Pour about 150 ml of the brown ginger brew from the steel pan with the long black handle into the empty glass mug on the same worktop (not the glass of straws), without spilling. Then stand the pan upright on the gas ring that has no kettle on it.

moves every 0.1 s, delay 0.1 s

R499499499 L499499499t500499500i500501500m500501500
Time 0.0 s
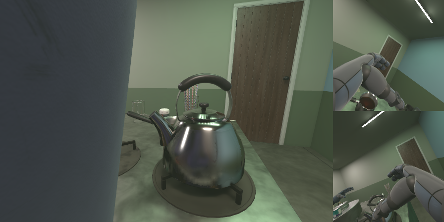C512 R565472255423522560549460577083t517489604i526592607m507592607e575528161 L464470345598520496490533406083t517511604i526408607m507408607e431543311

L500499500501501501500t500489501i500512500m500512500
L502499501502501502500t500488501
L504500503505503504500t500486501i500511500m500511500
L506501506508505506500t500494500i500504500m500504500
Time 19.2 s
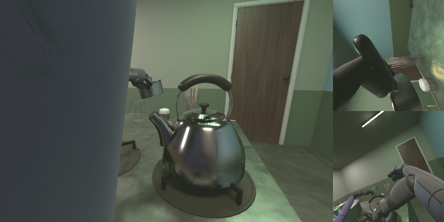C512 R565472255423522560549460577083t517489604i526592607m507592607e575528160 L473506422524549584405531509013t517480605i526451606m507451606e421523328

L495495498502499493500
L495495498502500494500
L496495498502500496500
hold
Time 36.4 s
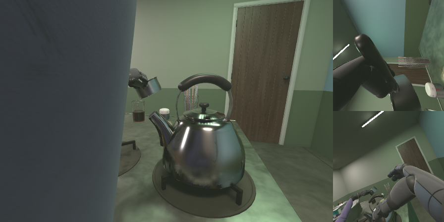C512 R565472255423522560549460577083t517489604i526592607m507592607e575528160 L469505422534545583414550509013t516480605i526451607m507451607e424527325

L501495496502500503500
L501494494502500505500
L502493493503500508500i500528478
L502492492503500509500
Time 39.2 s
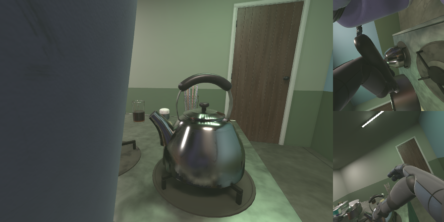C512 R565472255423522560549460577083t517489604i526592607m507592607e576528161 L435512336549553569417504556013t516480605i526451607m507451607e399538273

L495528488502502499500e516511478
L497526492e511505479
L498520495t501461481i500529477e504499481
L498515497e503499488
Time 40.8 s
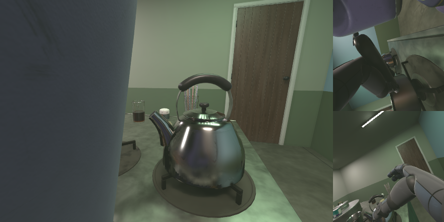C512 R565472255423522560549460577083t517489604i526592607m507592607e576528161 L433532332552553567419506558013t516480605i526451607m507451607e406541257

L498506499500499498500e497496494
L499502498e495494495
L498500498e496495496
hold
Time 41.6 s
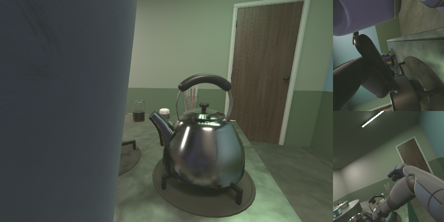C512 R565472255423522560549460577083t517489604i526592607m507592607e576528161 L432535332551554567418508557013t516480605i526451607m507451607e404539253

L499499499
hold
hold
hold
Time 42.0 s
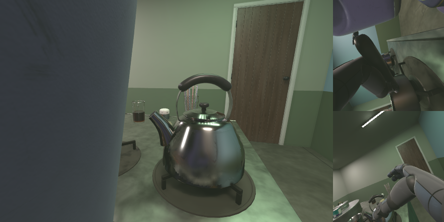C512 R565472255423522560549460577083t517489604i526592607m507592607e576528161 L432536332552554567418508557013t516480605i526451607m507451607e404539253

L500500500500500500500t500478493i500517490m500503499
Lt500501500i500501500m500501500
Lt500502500i500498500m500498500
Lt500503500i500496500m500496500
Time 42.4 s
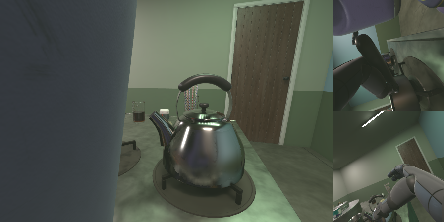C512 R565472255423522560549460577083t517489604i526592607m507592607e576528161 L432536332551554566418508557016t516482605i526450607m507450607e404539254

L499500500t500507499i500487499m500488499
Lt500514499i500478498m500481498
Lt500509500i500484499m500484499
Lt500502501i500492500m500492500
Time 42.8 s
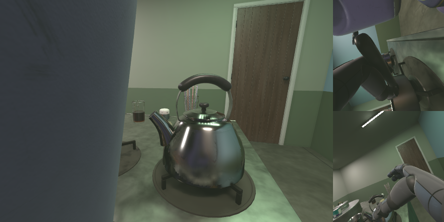C512 R565472255423522560549460577083t517489604i526592607m507592607e575528161 L432536332551554567418508557042t516492605i526433606m507433606e404539254

Lt500497500
Lt501497500
L499497499i500501500m500501500
L499494499t500499500
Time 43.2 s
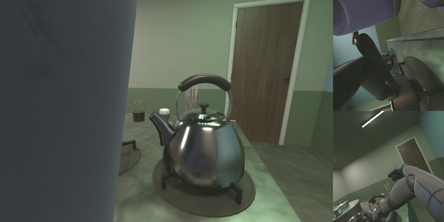C512 R565472255423522560549460577083t517489604i526592607m507592607e576528161 L432536332551554567418508556046t517491605i526429607m507429607e404539254

L499489499
L498482499
L498473497
L497466494
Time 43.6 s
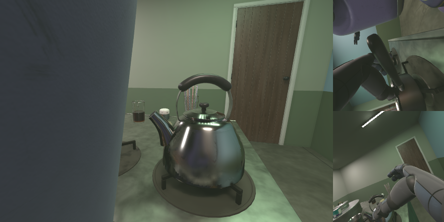C512 R565472255423522560549460577083t517489604i526592607m507592607e576528161 L431530332551554567418508557044t517490605i526430606m507430606e402538255

L495462489
L494459483
L492462475500500499500
L490470467
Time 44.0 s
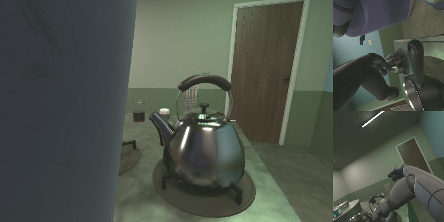C512 R565472255423522560549460577083t517489604i526592607m507592607e576528161 L430514326551554567418508557044t517490605i526430606m507430606e396532255

L490476464
L490481465
L492486473
L495490482e503499490
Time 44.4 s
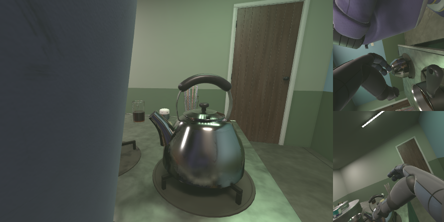C512 R565472255423522560549460577083t517489604i526592607m507592607e576528161 L426505312551554567418508556044t517490605i526430606m507430606e395527246

L497494490e503503498
hold
hold
hold
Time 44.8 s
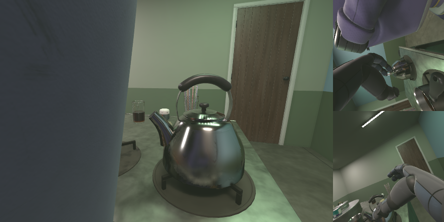C512 R565472255423522560549460577083t517489604i526592607m507592607e576528161 L425503308551554567418508557044t517490605i526430606m507430606e396527243

hold
hold
L498499500
hold
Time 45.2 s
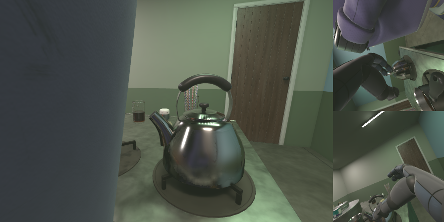C512 R565472255423522560549460577083t517489604i526592607m507592607e576528161 L425503308551554567418508557044t517490605i526430606m507430606e396527243

hold
hold
hold
hold
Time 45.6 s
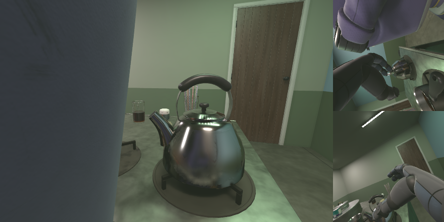C512 R565472255423522560549460577083t517489604i526592607m507592607e576528161 L425503308551554566418508557044t517490605i526430606m507430606e396527243

hold
hold
hold
hold
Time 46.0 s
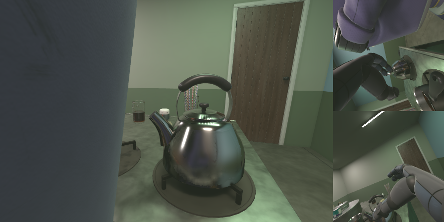C512 R565472255423522560549460577083t517489604i526592607m507592607e576528161 L425503308551554566418508557044t517490605i526430606m507430606e396527243

hold
hold
hold
hold
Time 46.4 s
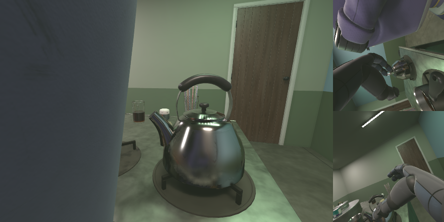C512 R565472255423522560549460577083t517489604i526592607m507592607e576528161 L425503308551554566418508557044t517490605i526430606m507430606e396527243

hold
hold
hold
hold
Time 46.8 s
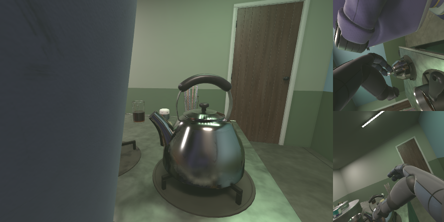C512 R565472255423522560549460577083t517489604i526592607m507592607e576528161 L425503308551554566418508557044t517490605i526430606m507430606e396527243

done
